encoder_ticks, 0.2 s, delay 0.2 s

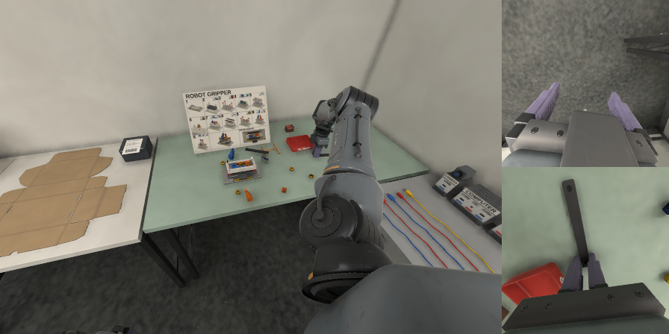R joints 48 112 -121 52 -29 49 47, -87 -870 813, 0 -1 -100, -14 99 -1, 15. L joints 27 -12 -37 83 18 -114 22, 487 -49 775, 0 0 -100, 0 -100 0, 94. Torso joints 309. Base. Head -84 44. Camera 169 -82 1447, 8 -72 -69, -99 -10 0
2589,3325,673,2644,1722,2607,2587,15,2359,1906,1626,2997,2253,756,2295,94,309,0,0,2048,1092,2548

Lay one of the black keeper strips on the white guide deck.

2540,3346,744,2688,1697,2589,2581,0,2360,1906,1626,2996,2253,756,2295,94,309,0,0,2048,1092,2548
